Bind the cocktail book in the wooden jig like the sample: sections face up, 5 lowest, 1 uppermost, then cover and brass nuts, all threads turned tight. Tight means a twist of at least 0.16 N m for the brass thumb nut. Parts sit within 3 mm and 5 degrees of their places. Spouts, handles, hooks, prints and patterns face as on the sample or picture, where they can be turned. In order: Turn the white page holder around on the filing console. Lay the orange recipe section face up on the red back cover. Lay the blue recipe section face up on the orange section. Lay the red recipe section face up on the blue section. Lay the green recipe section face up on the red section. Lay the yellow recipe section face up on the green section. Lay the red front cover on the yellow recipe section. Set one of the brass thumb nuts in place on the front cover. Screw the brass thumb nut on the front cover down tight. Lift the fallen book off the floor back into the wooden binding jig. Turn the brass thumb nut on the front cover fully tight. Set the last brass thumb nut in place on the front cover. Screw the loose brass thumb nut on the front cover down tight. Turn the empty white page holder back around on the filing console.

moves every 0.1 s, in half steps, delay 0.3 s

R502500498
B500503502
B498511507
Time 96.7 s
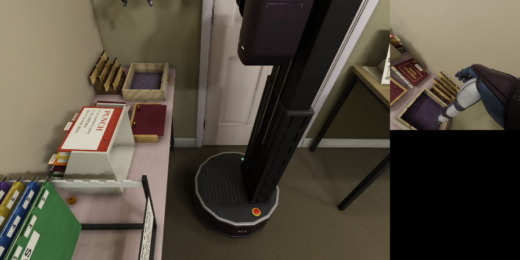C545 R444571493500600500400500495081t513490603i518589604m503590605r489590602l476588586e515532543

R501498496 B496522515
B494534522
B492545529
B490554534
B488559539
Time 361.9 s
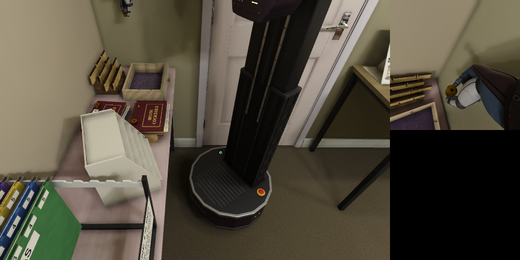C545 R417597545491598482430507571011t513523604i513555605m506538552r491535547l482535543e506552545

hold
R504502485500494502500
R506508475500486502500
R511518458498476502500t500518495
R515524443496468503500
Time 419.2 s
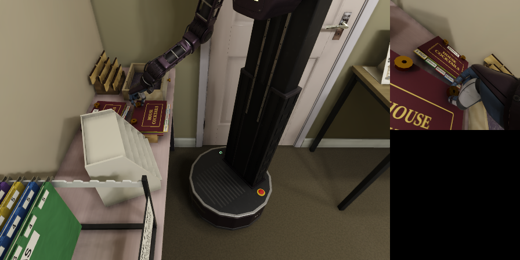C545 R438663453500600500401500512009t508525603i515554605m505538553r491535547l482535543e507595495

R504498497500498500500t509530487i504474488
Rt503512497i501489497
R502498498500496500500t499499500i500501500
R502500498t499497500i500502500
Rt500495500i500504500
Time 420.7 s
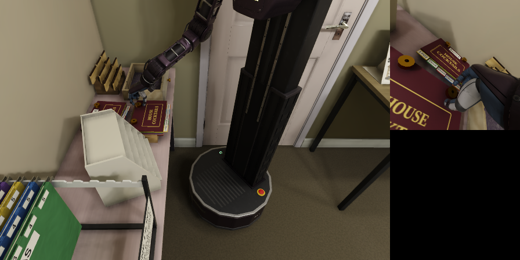C545 R439662453500600499400500509023t513514604i513564605m505537561r492534554l482532549e507595497

hold
hold
hold
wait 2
R502494498
R502480498e499480504
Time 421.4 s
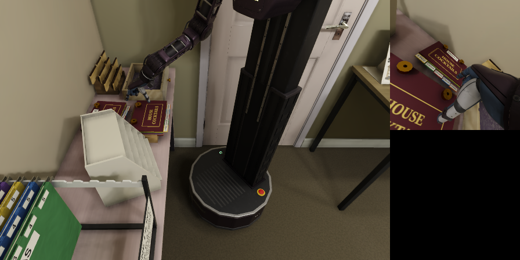C545 R438657453500600499400500509061t512490603i512589604m505537562r492534555l482532550e507594499

R502464500e499462504
R500452500e498450502
R502452498e500452500
R502460498e500456500
R502476498e500472500
hold
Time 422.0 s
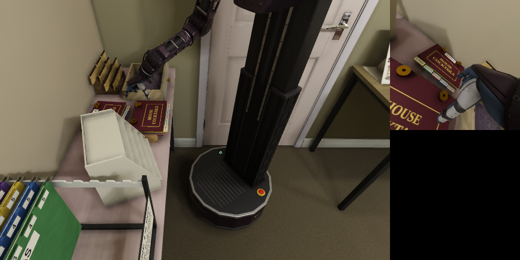C545 R439651453500600499400500509060t512490603i512589604m505537562r492534555l482532550e507589499

hold
hold
hold
hold
R492496501500502502500
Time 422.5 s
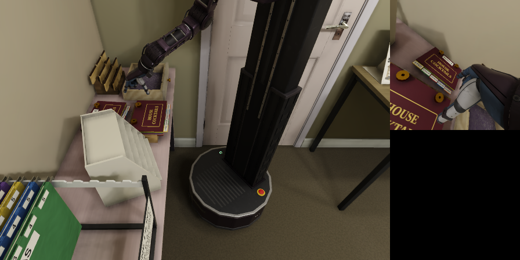C545 R439646453500600499400500509060t512490603i512589604m505537562r492534555l482532550e506583499

R469482507499508508500
R434462517499518516500e485502482
R400438531496530525500e479504471
R374418547495542531500e469502460
R359398570494554537500e460500452
R360386596492566540500e454496445
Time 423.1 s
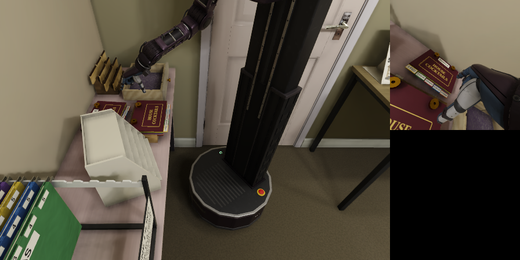C545 R433643454495600499401495514060t512490603i512589604m505537562r492534555l482532550e505583498

R375382618490574540500e451494437
R399386636488580536500e448488431
R430402643487584531500e446482430
R465426644484586525500e446476428
R495456631481584517500e450474427
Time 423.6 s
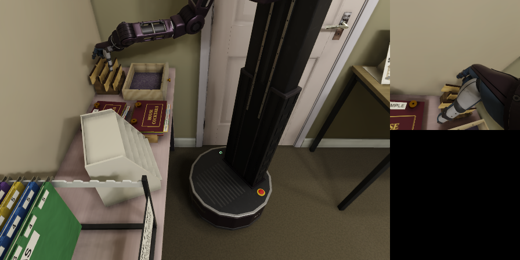C545 R400620473467594502422472556061t512490603i512589604m505537562r492534555l482532550e496583487

R520486608479578509500e452470429
R540510581478572502500e455466434
R549528551477564496500e462464439
R553538524478554491500e467466447
R547542504480542491500e472470454
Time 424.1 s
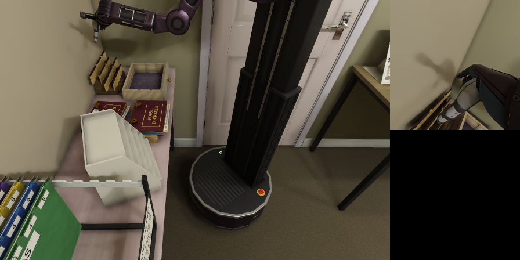C545 R391604505456589514479474594061t512490603i512589604m505537562r492534555l482532550e484577470

R541536493484532490500e478474463
R532528487489522492500e483478472
R522518488493514493500e489486484
hold
R506502497
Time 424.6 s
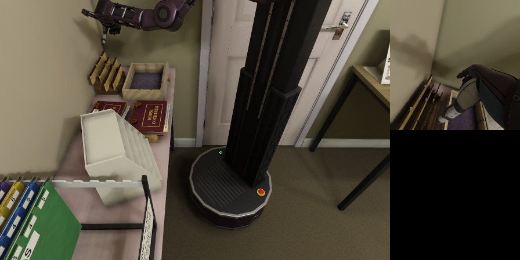C545 R402613511468593514518491598061t512490603i512589604m505537562r492534555l482532550e477570458

hold
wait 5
R504498501
hold
hold
hold
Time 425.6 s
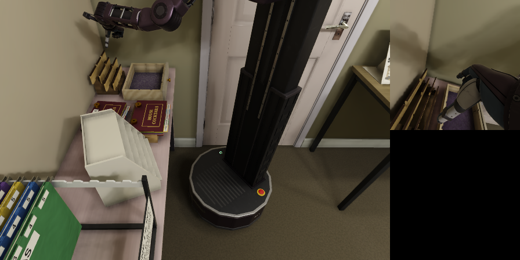C545 R405616509471595513524494597061t512490603i512589604m505537562r492534555l482532550e476569456

B501501501
B503506503
R502498498 B507513506
B512523510
R503496491500500500500 B518532514
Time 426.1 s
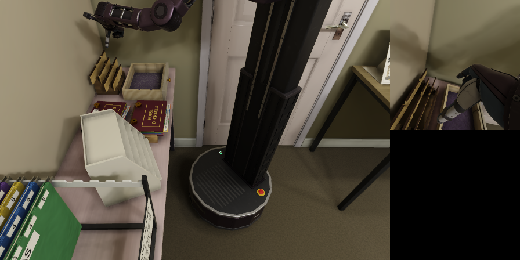C545 R405616509471595513523494597061t512490603i512589604m505537562r492534555l482532550e476569455

B522540518
B525546521
B528553524
B531557526
B533561527
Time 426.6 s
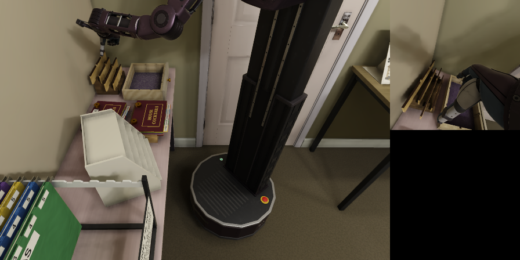C545 R405615485471595511519494598061t512490603i512589604m505537562r492534555l482532550e478569437

B534564529
B534565529
B534564529
B533562528
B531559527
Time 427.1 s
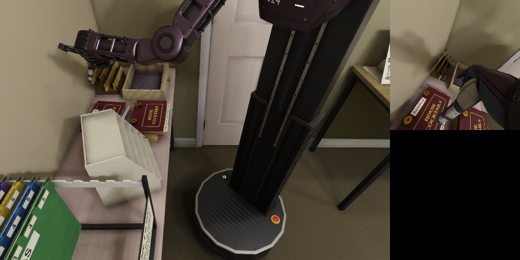C545 R408616435470595509509494599061t512490603i512589604m505537562r492534555l482532550e485569397

B528554525
B526549522
B523542519
B520535516
B515526513
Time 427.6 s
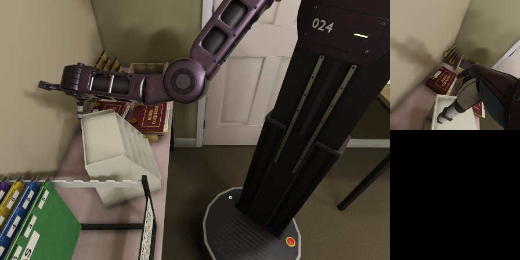C545 R416615386469595506500494600061t512490603i512589604m505537562r492534555l482532550e496569355

B510518508
B505509504
hold
hold
hold
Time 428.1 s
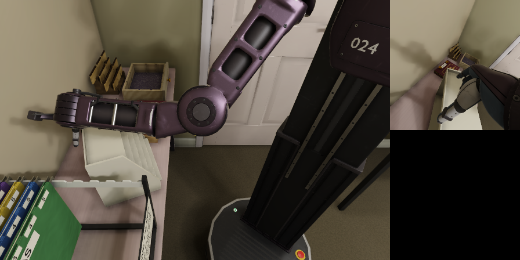C545 R421615363469595505495494600061t512490603i512589604m505537562r492534555l482532550e504569332

hold
hold
hold
hold
hold
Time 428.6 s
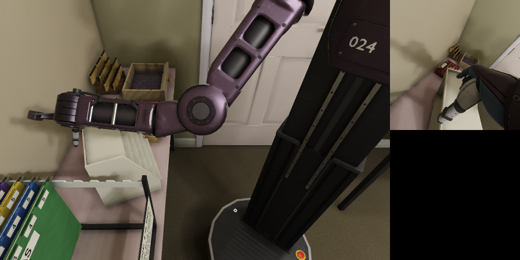C545 R421616363469595504495494600061t512490603i512589604m505537562r492534555l482532550e504569332

R494516503500504500500
R489534506500510500500
R491546506
R496542503
R502534500500496500500
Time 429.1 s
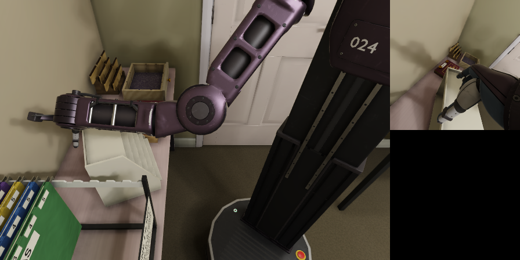C545 R420617363469595505497494600061t512490603i512589604m505537562r492534555l482532550e504568332

R504526499500490500500
R504514501500482500500
R504506501500474500500
R502500502500472502500
R504498499498474502500
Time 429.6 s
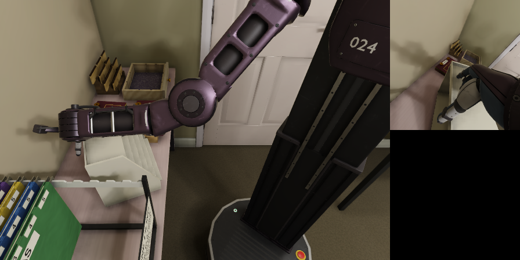C545 R419626364469595505496494600061t512490603i512589604m505537562r492534555l482532550e500568337

R503498493500476500500
R506498485500476498500
R508500476502472498500
R509498468501470496500t496497499i501499500
R512498460501466496500i503498501
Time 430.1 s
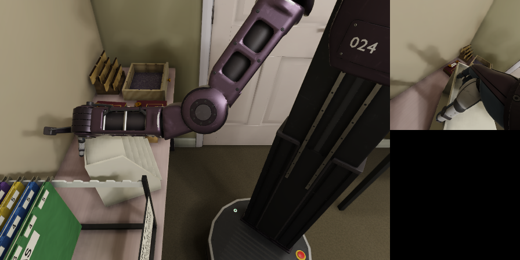C545 R419627363469595498475494597060t515491604i512589604m505537562r492534555l482532550e506573337

R513498455503462493500t492495498i504497502
R515498457505460493500t491495497i505497502
R516498461505458493500t490494497i506496502
R518498463503458495500t488493497
R519498467503458495500t488493497i507496503
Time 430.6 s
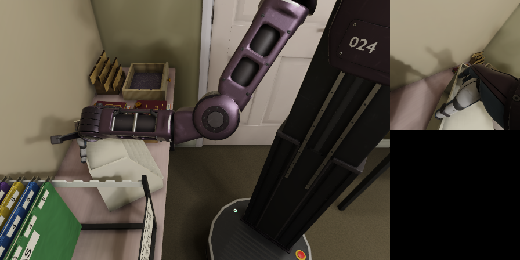C545 R421627356474596492452494588059t519493604i509591602m505537562r492534555l482532550e511575335

R521498470505456495500i508497502
R522498472505456493500t485495496i509497502e529524532
R524500476505456493500t484496496i510498502e528526538
R525500478505456495500t483497497
R523500482503458495500t480498497i510499502
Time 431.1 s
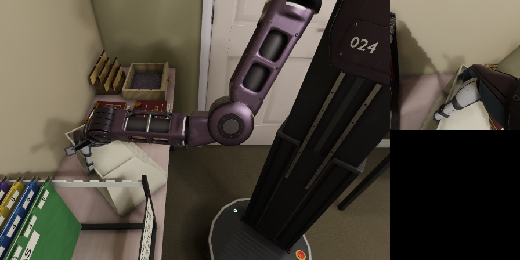C545 R425627348481598490428493569061t521489603i509588604m505537562r492534555l482532550e518578335

R522498486503460495500t479498497i511498502
R517500491503466495500t481498497
R513500494504472497500t483498497i511498501
R508500497502480498500t483498497i511499501
Ri511499501
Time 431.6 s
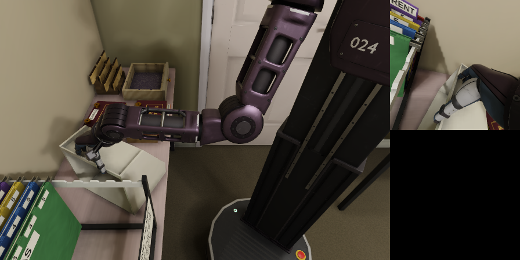C545 R431627344488599490411494546062t518488603i511588604m505537562r492534555l482532550e525583341

Rt484498497i511499501
Rt484499498i511499501
hold
hold
Rt486500498i510500500
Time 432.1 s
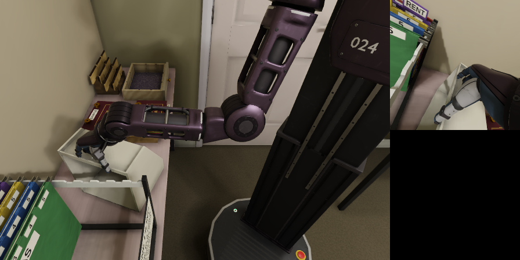C545 R432627344489599490408494539062t517487603i513588604m505537562r492534555l482532550e526584344

Rt486501499i509501500
Rt486502499i508502499
Ri507501500
Rt487503499i507500500
Ri506499500
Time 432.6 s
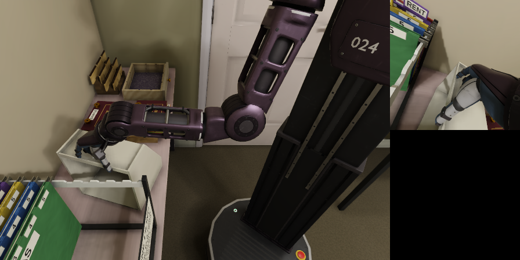C545 R432627344489599490408494539063t515487602i515587604m505537562r492534555l482532550e526584344

Rt488504500i505498501
Rt489504500i505497501
Rt491505500i505496502
Ri504495501
Ri504495502
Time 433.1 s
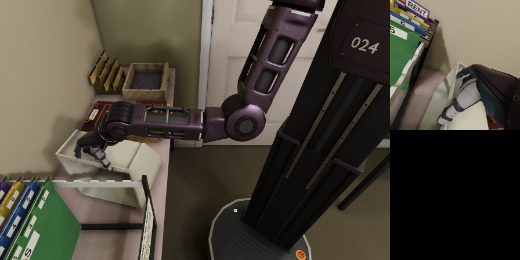C545 R432627344489599490408494538062t512487602i515586604m505537562r492534555l482532550e526584344

Rt493506501i503495502
Ri503495501
Rt494508502i503495501
Rt496508502
Rt497509502i502496501
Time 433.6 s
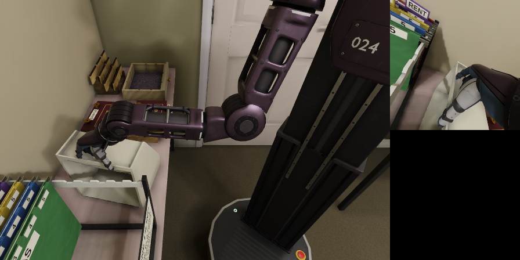C545 R432627344489599490408493538061t510486602i515584606m505537562r492534555l482532550e526584344

Rt497509502
Rt497508502i501497501
Rt498506501
hold
Rt500504500i502498500
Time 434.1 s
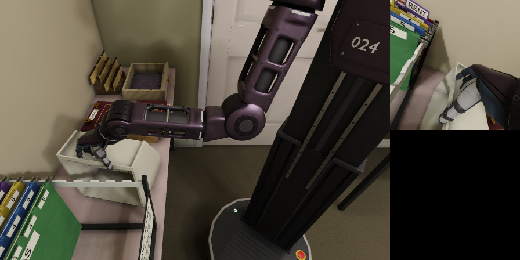C545 R432626344489599490407494537056t510490603i514581606m505537562r492534555l482532550e526584345

Rt500502500
Ri502499500
Rt501499500
Rt502496500
Rt502495500
hold
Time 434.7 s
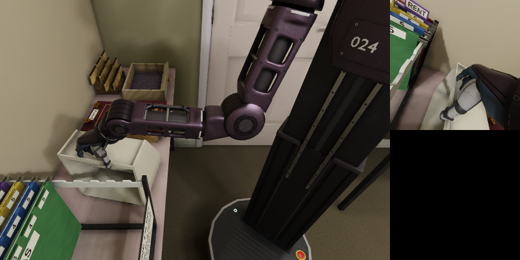C545 R432626345489599490407494537051t510495604i512580606m505537562r492534555l482532550e526584345

R503502491500492500500i504499501
R507502491502484500500t501499500
R511502490504474497500
R515502491504468497500
R519500491506460497500i504496501e509512555
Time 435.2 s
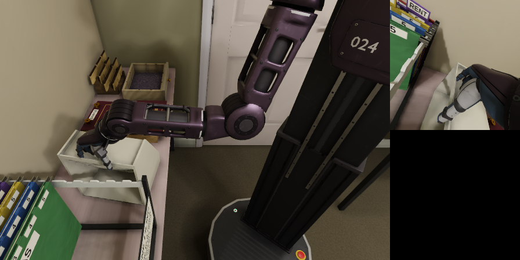C545 R433626344489599490406493534056t512490603i512581606m505537562r492534555l482532550e527584345

R523500492506456499500e507512582
R526500496508454499500t494499499e503508605
R527500502506454499500t489499499i505494502e495500618
R527502506506454499500t488498499i506494502e490492613
R524502508506454499500t484497499i507494502e490488597
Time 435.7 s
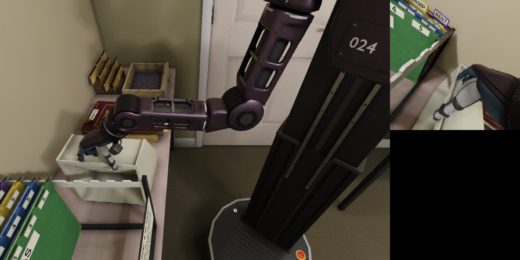C545 R436626343493599492401493508057t522491604i511584605m505537562r492534555l482532550e529587355

R522502511508454501500t481497499e489484583
R518500513508454501500t478497499e490482575
R517502517508454501500t475498499i509495502
R515502520506454501500t473498499i510496502
R512502522506454501500t472499498
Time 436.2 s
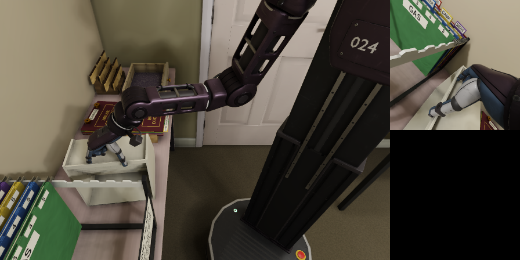C545 R441626345494600496403493476057t530490602i510582605m505537562r492534555l482532550e528586377

R510502523506454501500t471500497i511497501
R508502525509454503500t470502497
R508502527509454503500i510498501
R506500527509454503500t480504498i509498501
R507500529507454503500t477504498i508497501
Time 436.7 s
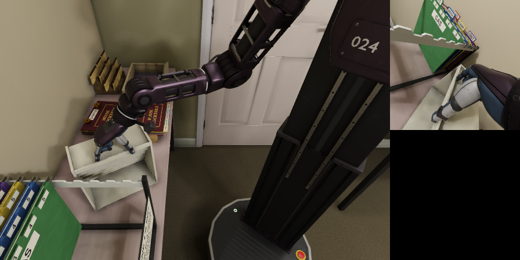C545 R444626350492600499415493448059t520487602i512580606m505537562r492534555l482532550e526582391

R504502534507454505500t477503498
R504502538507454505500t478503498
R501502540509454505500t477503498i507496501
R499502541507454505500t477504498
R495502543507454505500t478504498
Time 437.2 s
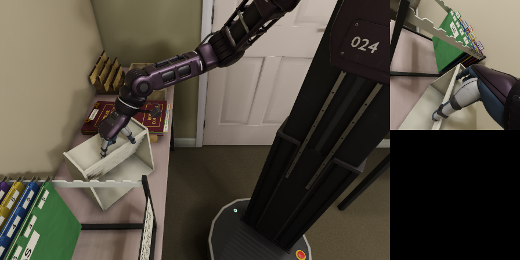C545 R445626357488599500434493425058t523489603i514582606m505537562r492534555l482532550e522573405

R493502546505454507500i506495501
R490502548506454509500i506494502
R489502546506454509500t478504500i505494502
R487502545505456507500t479505500
R486502541505460505500t480505500
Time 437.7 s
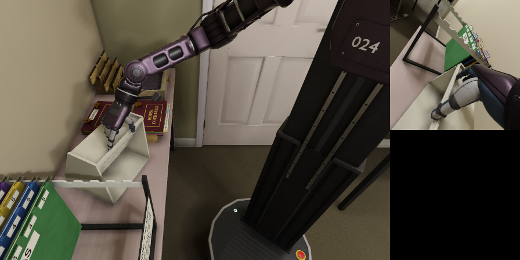C545 R445626367484599499460493409058t525489603i514583605m505537562r492534555l482532550e516563413

R486504537503466506500
R488502528503472506500t479504500i504493502
R491502518t479504500
Rt480503500
Rt481503500i503493501
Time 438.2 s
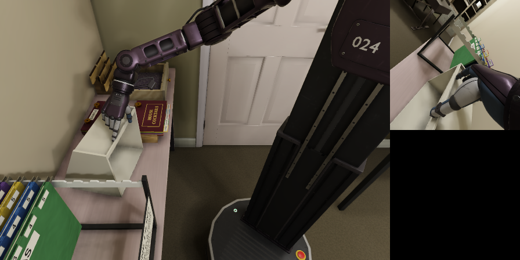C545 R442626376480598496485493401057t528491603i515584606m505537562r492534555l482532550e512561413

Ri503494501
Rt483504500
R497502496i502496501
Rt486504500i502496501
Rt487504500
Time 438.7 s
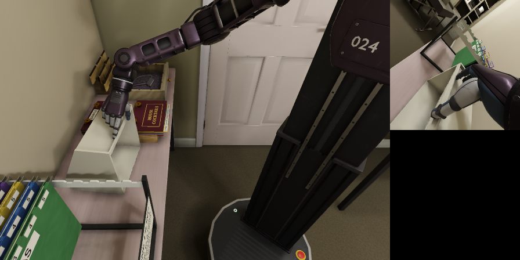C545 R442626378479598496489493401057t525490602i515583606m505537562r492534555l482532550e511561413

Ri502496501
Ri502496501
hold
Rt490505501
hold
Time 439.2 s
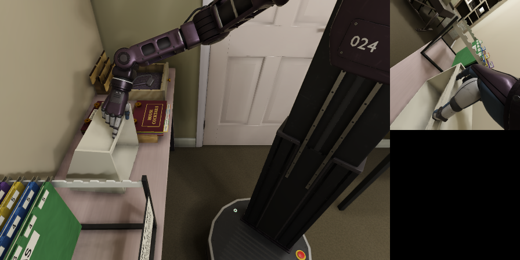C545 R441626379479598496490493401057t522490602i513581606m505537562r492534555l482532550e511561413

Rt489505501
Rt489505501
Rt488505501
hold
Rt488505500i504499500
hold
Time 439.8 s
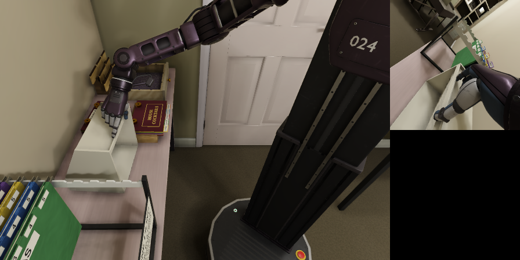C545 R441626379479598496490493401056t520490602i512580606m505537562r492534555l482532550e511561413

Rt488505500i505500501
Ri505500501
hold
Rt489505500i506500500
Rt489504500
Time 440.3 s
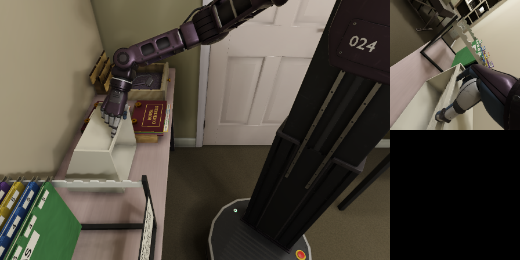C545 R441626379479598496490493401055t517491603i512580606m505537562r492534555l482532550e511561413

hold
Rt489504500i506500501
hold
Ri506500501
Rt490503499
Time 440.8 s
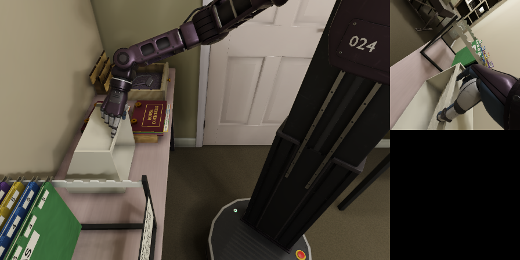C545 R441626378479598496490493401054t514491603i512580605m505537562r492534555l482532550e511561413

Ri506500500
hold
hold
R507500495502506500500i506500501
R510500496502514500500t493503500
